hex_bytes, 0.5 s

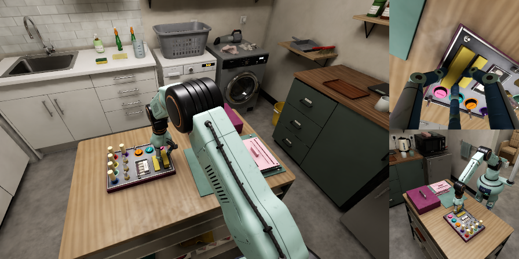R -152 667 577, -3 100 -1, -94 -3 -33, 31, tips 0 -23 148, 20 13 147, -20 13 147. Base. Head -34 41. Camera 724, 0 66 75, 100 0 0

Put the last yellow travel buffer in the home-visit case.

7FF80583D800800800E2D800800800800800800800800800800800800800800
